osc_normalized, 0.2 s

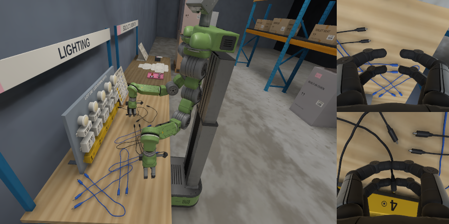R 482 -110 855, 9 3 -99, -37 93 0, 0, tips 19 -7 130, 18 5 130, -18 11 129, -18 -11 129. L 272 489 918, 0 -1 -100, -18 98 0, 22, tips 18 19 130, 18 -19 131, -18 -19 131, -18 19 131. Base. Camera 239 1014 1636, -5 -84 -54, -100 0 10

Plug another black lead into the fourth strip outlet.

[0.219, 0.089, -0.055, 0.011, -0.026, -0.348, 1.00, 0.000, 0.000, 0.000, 0.000, 0.000, 0.000, 0.000, 0.000, 0.000, 0.000, 0.000, 0.000, 0.000, 0.000, 0.000, 0.000, 0.000, 0.000, 0.65, 0.000, 0.000, 0.000, 0.000, 0.000, 0.000, 0.000, 0.000, 0.000, 0.000, 0.000, 0.000, 0.000, 0.000, 0.000]
